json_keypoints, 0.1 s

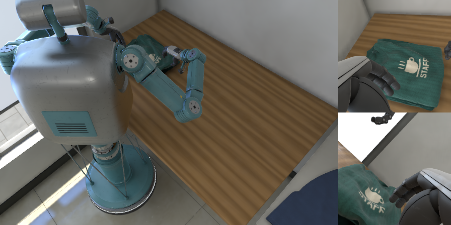R 360 -346 923, 34 34 -88, 61 63 48, 45, tips 15 17 124, 21 77 125, 4 77 125. L 320 -123 1042, -34 -38 -86, -94 7 34, 44, tips 15 -17 124, 22 -76 125, 4 -76 125. Base. Camera -694 -447 1888, 59 7 -80, 4 -100 -6
{"right": {"points": [319.9, -387.3, 1028.6, 340.4, -366.8, 907.7, 380.0, -326.0, 938.7], "thumb": [15.2, 17.0, 124.1], "index": [20.8, 76.5, 125.4], "middle": [4.5, 76.8, 124.8]}, "left": {"points": [361.3, -77.9, 1145.0, 290.1, -120.8, 1052.6, 350.4, -125.5, 1030.8], "thumb": [15.0, -16.9, 124.3], "index": [21.5, -76.1, 125.3], "middle": [4.1, -76.3, 125.1]}, "base": [0.0, 0.0, 0.000]}

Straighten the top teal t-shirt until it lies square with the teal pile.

{"right": {"points": [339.2, -383.6, 1045.8, 353.6, -369.2, 923.2, 393.3, -326.1, 949.9], "thumb": [15.1, 16.7, 124.2], "index": [20.9, 76.4, 125.3], "middle": [4.5, 76.9, 124.8]}, "left": {"points": [361.4, -78.0, 1145.0, 290.4, -120.9, 1052.6, 350.5, -125.6, 1030.8], "thumb": [14.8, -17.0, 124.3], "index": [21.5, -75.9, 125.3]}}
